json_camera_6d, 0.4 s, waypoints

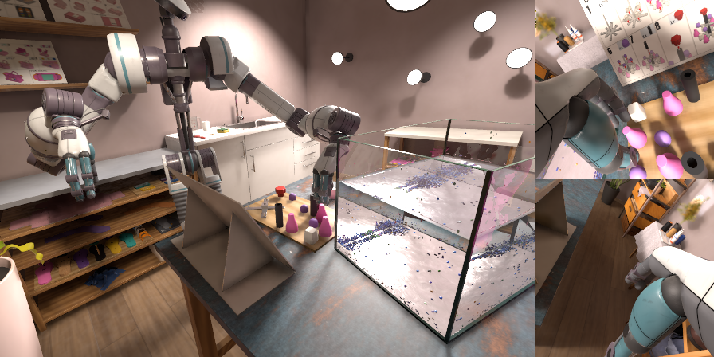R -508 19 692, 7 94 34, 47 27 -84, 119, tips 21 -14 152, 30 130 154, 6 130 155. L 189 55 801, 7 94 34, 53 -33 78, 44, tips 21 -26 153, 30 -90 155, 6 -91 154. Camera 470, -7 -94 -34
{"right": {"position": [-0.508, 0.019, 0.692], "rotation": [0.882, -0.217, 0.418, 0.466, 0.273, -0.842], "gripper": 0.119, "thumb": [0.021, -0.014, 0.152], "index": [0.030, 0.130, 0.154], "middle": [0.006, 0.130, 0.155]}, "left": {"position": [0.189, 0.055, 0.801], "rotation": [-0.844, -0.125, 0.522, 0.531, -0.329, 0.781], "gripper": 0.044, "thumb": [0.021, -0.026, 0.153], "index": [0.030, -0.090, 0.155], "middle": [0.006, -0.091, 0.154]}}

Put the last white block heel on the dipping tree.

{"right": {"position": [-0.508, 0.019, 0.692], "rotation": [0.882, -0.219, 0.418, 0.467, 0.272, -0.842], "gripper": 0.119, "thumb": [0.021, -0.014, 0.152], "index": [0.030, 0.130, 0.154], "middle": [0.006, 0.130, 0.155]}, "left": {"position": [0.130, 0.124, 0.748], "rotation": [-0.738, -0.172, 0.653, 0.671, -0.296, 0.680], "gripper": 0.044, "thumb": [0.021, -0.026, 0.154], "index": [0.030, -0.090, 0.155], "middle": [0.006, -0.091, 0.154]}}
